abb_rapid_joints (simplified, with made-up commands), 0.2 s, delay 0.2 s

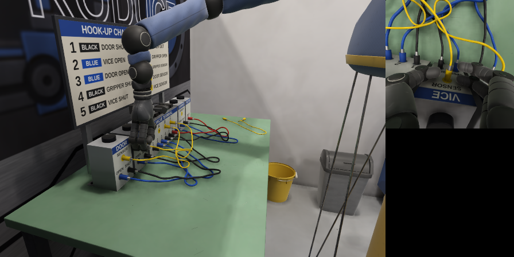R joints 80 32 -104 85 -70 -7 65, 815 -189 940, 1 0 -100, 21 98 0, 32, tips 0 -30 159, 15 24 160, -15 25 160. Torso joints 939. Base. Camera 673 595 1287, -3 -94 -33, -100 3 0
MoveAbsJ [80.4,31.5,-104.4,84.6,-69.9,-7.1,65.2], v10, fine, tool0;
g_MoveTo 32.0;
Set_thumb [0.0,-29.7,158.9];
Set_index [15.2,24.3,160.1];
Set_middle [-15.2,25.3,160.2];
Set_torso [938.6];
Set_base [0.0,0.0,0.0];

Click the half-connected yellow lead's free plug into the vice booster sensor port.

MoveAbsJ [81.7,32.8,-103.6,87.3,-71.6,-6.7,66.3], v150, fine, tool0;
g_MoveTo 28.4;
Set_thumb [0.0,-27.2,159.0];
Set_index [15.2,24.0,160.1];
Set_middle [-15.2,24.6,160.1];
